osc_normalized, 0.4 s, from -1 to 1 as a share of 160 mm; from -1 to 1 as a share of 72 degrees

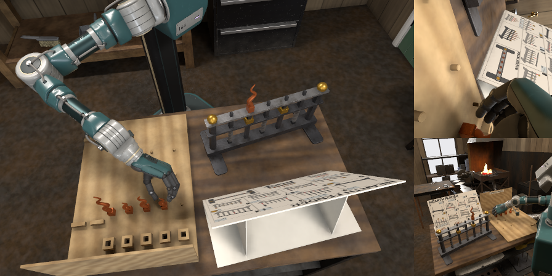R 486 -475 54, 52 -42 -74, 63 77 0, 27, tips 15 26 124, 21 67 125, 4 68 126, -13 68 121, -28 70 109. Base. Camera 799 -569 823, -39 36 -85, 72 70 -4

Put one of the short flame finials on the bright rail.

[0.084, -0.064, -0.123, 0.001, 0.000, 0.014, 0.44, 0.000, 0.000, 0.000, 0.000, 0.000, 0.000, 0.000, 0.000, 0.000, 0.000, 0.000, 0.000, 0.000, 0.000, 0.000, 0.000, 0.000, 0.000]
